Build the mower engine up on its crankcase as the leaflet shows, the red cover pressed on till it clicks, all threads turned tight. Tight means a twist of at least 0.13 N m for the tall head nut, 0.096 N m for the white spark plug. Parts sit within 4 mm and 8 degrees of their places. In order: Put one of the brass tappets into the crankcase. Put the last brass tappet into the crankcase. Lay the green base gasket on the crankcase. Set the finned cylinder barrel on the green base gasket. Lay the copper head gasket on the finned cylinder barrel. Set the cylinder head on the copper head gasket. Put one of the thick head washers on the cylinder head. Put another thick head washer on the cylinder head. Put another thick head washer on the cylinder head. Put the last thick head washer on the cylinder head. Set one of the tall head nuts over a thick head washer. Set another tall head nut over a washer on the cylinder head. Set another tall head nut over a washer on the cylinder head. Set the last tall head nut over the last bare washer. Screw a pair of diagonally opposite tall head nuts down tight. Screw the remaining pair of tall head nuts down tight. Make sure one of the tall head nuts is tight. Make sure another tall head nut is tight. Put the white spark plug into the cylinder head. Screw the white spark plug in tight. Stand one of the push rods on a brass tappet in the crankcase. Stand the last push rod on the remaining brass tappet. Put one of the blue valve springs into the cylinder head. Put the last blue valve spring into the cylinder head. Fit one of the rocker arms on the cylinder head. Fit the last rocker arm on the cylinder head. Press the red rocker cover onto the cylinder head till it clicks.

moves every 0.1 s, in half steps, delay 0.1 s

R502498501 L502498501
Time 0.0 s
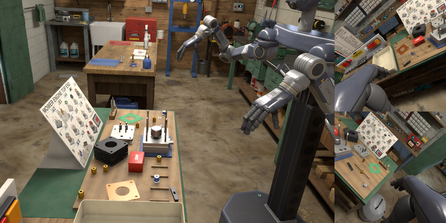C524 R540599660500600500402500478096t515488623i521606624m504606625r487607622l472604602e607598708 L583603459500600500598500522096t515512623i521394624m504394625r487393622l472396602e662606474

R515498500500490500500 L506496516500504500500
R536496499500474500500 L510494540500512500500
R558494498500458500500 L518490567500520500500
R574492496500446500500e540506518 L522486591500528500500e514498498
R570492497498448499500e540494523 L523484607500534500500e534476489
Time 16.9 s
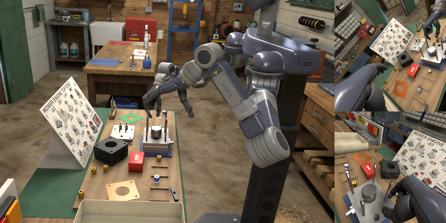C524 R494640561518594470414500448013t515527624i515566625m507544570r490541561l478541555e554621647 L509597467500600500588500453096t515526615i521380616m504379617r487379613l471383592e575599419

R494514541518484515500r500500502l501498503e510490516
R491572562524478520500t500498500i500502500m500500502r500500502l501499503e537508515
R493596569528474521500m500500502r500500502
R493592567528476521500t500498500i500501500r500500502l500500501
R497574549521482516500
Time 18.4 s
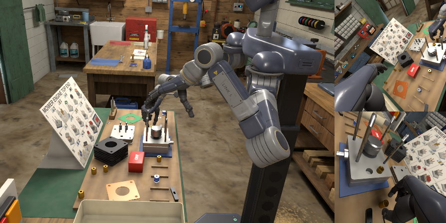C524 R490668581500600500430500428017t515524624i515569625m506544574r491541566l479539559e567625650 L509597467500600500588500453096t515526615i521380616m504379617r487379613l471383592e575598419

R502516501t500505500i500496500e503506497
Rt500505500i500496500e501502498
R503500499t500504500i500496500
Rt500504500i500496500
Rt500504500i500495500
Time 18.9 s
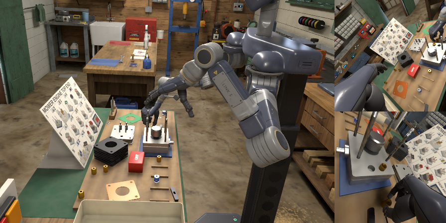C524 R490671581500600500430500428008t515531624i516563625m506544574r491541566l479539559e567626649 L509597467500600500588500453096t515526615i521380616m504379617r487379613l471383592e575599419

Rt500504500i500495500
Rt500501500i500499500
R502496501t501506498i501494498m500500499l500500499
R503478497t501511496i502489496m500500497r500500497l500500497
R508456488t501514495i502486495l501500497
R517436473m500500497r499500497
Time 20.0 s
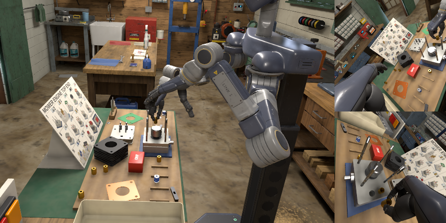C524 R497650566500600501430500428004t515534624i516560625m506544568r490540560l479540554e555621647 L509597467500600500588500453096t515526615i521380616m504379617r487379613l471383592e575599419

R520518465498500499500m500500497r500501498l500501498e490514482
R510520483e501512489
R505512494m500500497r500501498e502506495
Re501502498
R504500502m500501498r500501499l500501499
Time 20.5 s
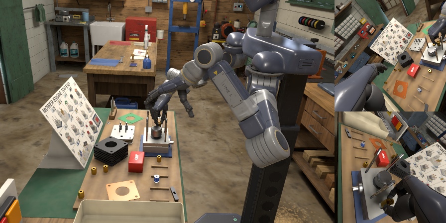C524 R501653559500600500430500428004t515534624i516560625m506544564r490542557l478541552e554623645 L509597467500600500588500453096t515526615i521380616m504379617r487379613l471383592e575599419

hold
hold
R503504503499500502500
R505508504497500503500
R505510504496500505500
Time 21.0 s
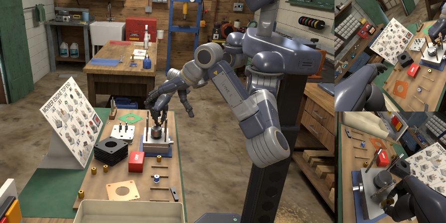C524 R501654560500600499430499428004t515534624i516560625m507545563r490543556l478542551e556625645 L509597467500600500588500453096t515526615i521380616m504379617r487379613l471383592e575599419

R503510503
R504510502
R502510501
R500510500
R502510501
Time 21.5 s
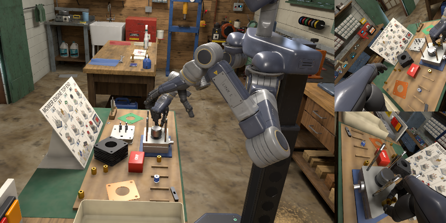C524 R501657560498600498430497428004t515534624i516560625m507545563r490543556l478542551e559627645 L509597467500600500588500453096t515526615i521380616m504379617r487379613l471383592e575599419

R504506502
R502502501
R502500501
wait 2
Rt500507498i501493498
R502496501t499500500i500499500
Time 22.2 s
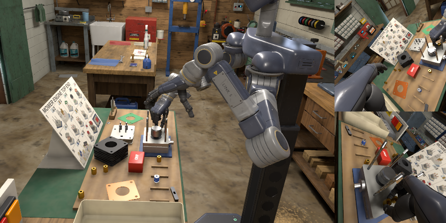C524 R501659560498600498430497428004t515533624i516560625m507545563r490543556l478542551e560627645 L509597467500600500588500453096t515526615i521380616m504379617r487379613l471383592e575599419

Rt500499500i500501500
R502494501t501498500i500503500
R502478501t501497500i500504500
R502456501t500497500
R502432501t500497500m500499503r500499502l500499502e464468508
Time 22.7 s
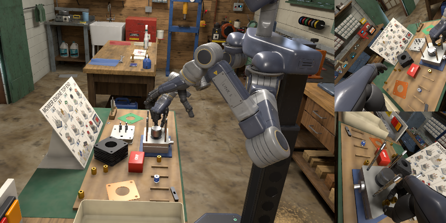C524 R501654560498600498430497429011t515529624i515565626m507545562r490543556l478542551e557625645 L509597467500600500588500453096t515526615i521380616m504379617r487379613l471383592e575599419

R504416502m500499504r500499504l500499503e455456508
R504412502m500499508r500497505l501497504e454454505
R502418501r500499506l501499505
R502438501
R502458501m500500502r500501503l500501503
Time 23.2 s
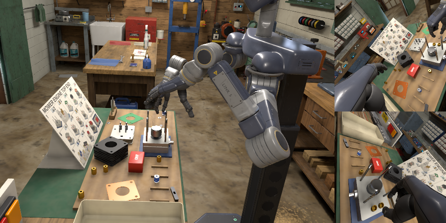C524 R501633560498600498430497428012t515528624i515566626m507544571r490540563l479539557e546614647 L509597467500600500588500453096t515526615i521380616m504379617r487379613l471383592e575599419

R502480501m500500502r500500502l500500502
R502494501i500501500m500500502
Rm500500502
Rr500500501
hold
Rt500495501i499505501
Rt500484502i499518502
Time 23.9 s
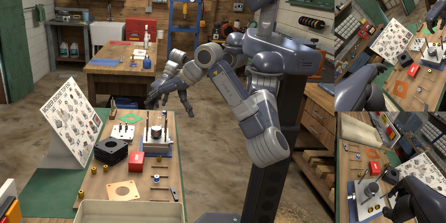C524 R501630560498600498430497428013t515528624i515567626m507543574r490540566l478539559e545613646 L509597467500600500588500453096t515526615i521380616m504379617r487379613l471383592e575599419

Rt499471501i499529500
Rt500468498i501530497
Rt500477496i501520496
hold
hold
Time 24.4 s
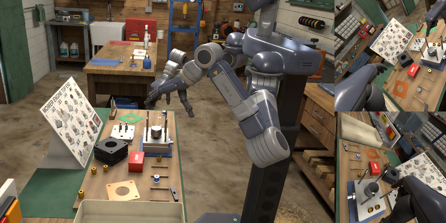C524 R501630560498600498430497428069t515490623i515604624m507544574r490540566l478539559e545613646 L509597467500600500588500453096t515526615i521380616m504379617r487379613l471383592e575599419

Rt500498500
hold
Rt500501501i499500500
R497492507500498500500i500501500
R488486517501496498500t500503501i500498501
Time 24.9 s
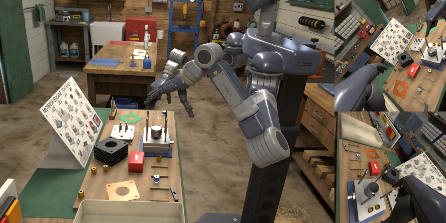C524 R501629560498600498431497428070t515488623i515604624m507544574r490540566l478539559e545612647 L509597467500600500588500453096t515526615i521380616m504379617r487379613l471383592e575599419

R475496530503492499500
R464514541503488499500t500503501i500498501
R460524545501488498500t500504501i500497501
R459530547501488498500t500502500i500498500
R460534545500488500500t500504500i500497500e516504507
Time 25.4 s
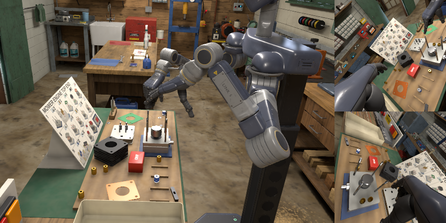C524 R491633571500600500438500421062t515494625i515599626m507544574r490540566l478539559e549613649 L509597467500600500588500453096t515526615i521380616m504379617r487379613l471383592e575599419

R463538542500488500500t500504500
R463540542500490500500t500505500i500501499
R463540542500490500500t500504500i500501499
R463540542501488503500t500504500i500498498
R463540542501488503500i500505499r500500499
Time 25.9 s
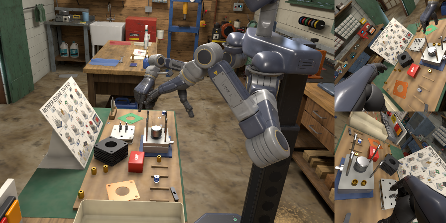C524 R480644583500600500447500415052t515500625i515592627m507544574r490540566l478539559e552615649 L509597467500600500588500453096t515526615i521380616m504379617r487379613l471383592e575599419

R464540541500488500500t500501500i500508498r499500500
R464538541500490500500t500503499i500499499
R464540541500490500500t500504496i500492499
R464540541499488502500t500505494i500492497
R464542541501488503500t500504493i500492489r501500500
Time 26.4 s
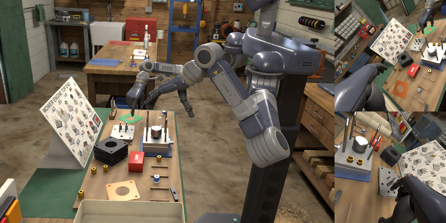C524 R468657595500600499458499409044t515507620i515588624m507544574r489540566l478539559e548617646 L509597467500600500588500453096t515526615i521380616m504379617r487379613l471383592e575599419

R464544541502490501500t500503494i500496492
R466544537500490500500t500505491i500497492e471490482
R468546536499490502500t500504496i500498498e469488481
R468546536501490503500t499505498i500495498m500500499r500500499
R472542533502492501500t500505495i500496493m500500501r499500500
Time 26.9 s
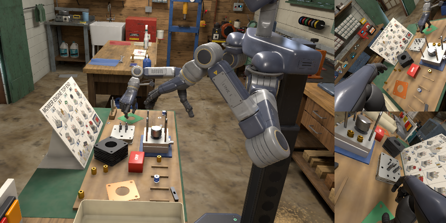C524 R459669605500600499466500406034t515513612i515581615m507544574r490540566l478539559e541614641 L509597467500600500588500453096t515526615i521380616m504379617r487379613l471383592e575599419

R480536524502494501500i501497493
R489528515i501498495
R497516507t501502499i501497498m500500499
Rt501500500i500499500m499500500
Rr501500500
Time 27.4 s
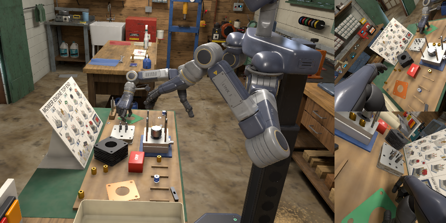C524 R456675609500600500469500405027t516518607i516576607m506544574r490540566l478539559e536614637 L509597467500600500588500453096t515526615i521380616m504379617r487379613l471383592e575599419

R502500501500498500500t500499500
hold
hold
R503514499
R503528497
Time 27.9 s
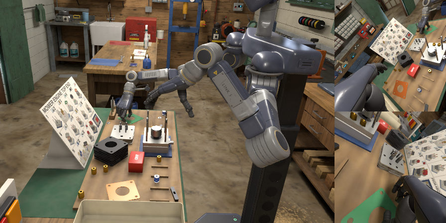C524 R456677609500600500470500405028t516517607i516577608m506543575r490540566l478539559e536614636 L509597467500600500588500453096t515526615i521380616m504379617r487379613l471383592e575599419

R504520495
hold
R503504499
Rt499500500i500501500
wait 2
Rt501506500i500496501
R502502501
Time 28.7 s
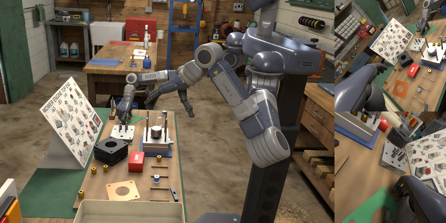C524 R456679608500600500470500405028t516517607i516577607m506543575r490540566l478539559e535615635 L509597467500600500588500453096t515526615i521380616m504379617r487379613l471383592e575599419

Ri500495501
Ri501495500
Ri500495500
Rt500499499i501495500
Rt499496500i500495501
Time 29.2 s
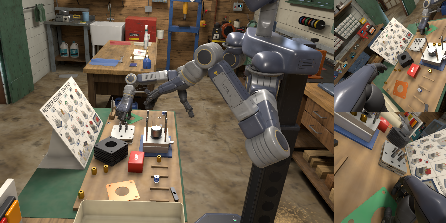C524 R456679608500600500470500405018t517523607i517569607m506543575r490540566l478539559e535615634 L509597467500600500588500453096t515526615i521380616m504379617r487379613l471383592e575599419

R504500502i500496501
Ri501496500
Ri501495500
Rt500499500i500495500
Ri500495500
